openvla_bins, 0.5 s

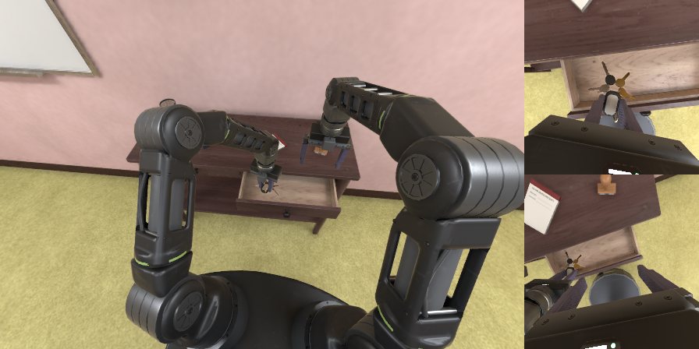R 199 -44 717, 0 61 79, 98 15 -12, 110. L 16 51 873, 2 57 82, 90 35 -26, 31. Camera 1503, 0 -61 -79

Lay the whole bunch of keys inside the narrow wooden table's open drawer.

128 128 128 128 128 128 255 130 142 185 136 132 125 1
